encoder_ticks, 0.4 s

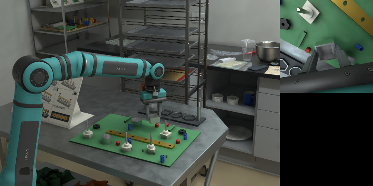R joints -3 9 95 0 75 -72, 743 37 81, 0 0 -100, -96 27 0, 45. Camera -188 -1311 799, 50 79 -35, 84 -55 -3
2014,2150,3133,2051,2906,1234,45

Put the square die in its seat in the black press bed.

1977,2214,3032,2049,2944,1503,35
